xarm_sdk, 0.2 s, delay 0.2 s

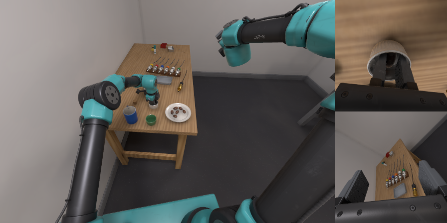R 692 -408 452, 96 -26 -14, -29 -71 -64, 94. L 763 -26 35, 8 -5 -100, 85 -52 9, 20. Camera 49 -13 701, 67 -11 -73, -16 -99 0
right.set_servo_cartesian([692.0, -407.7, 451.5, -102.3, -48.8, -95.8])
right.set_gripper_position(850)
left.set_servo_cartesian([763.5, -26.2, 35.2, 174.8, 0.0, 58.6])
left.set_gripper_position(179)

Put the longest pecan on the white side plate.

right.set_servo_cartesian([692.0, -407.8, 451.5, -102.3, -48.8, -95.8])
left.set_servo_cartesian([766.2, -28.0, 21.8, 174.9, 0.0, 58.6])
left.set_gripper_position(180)
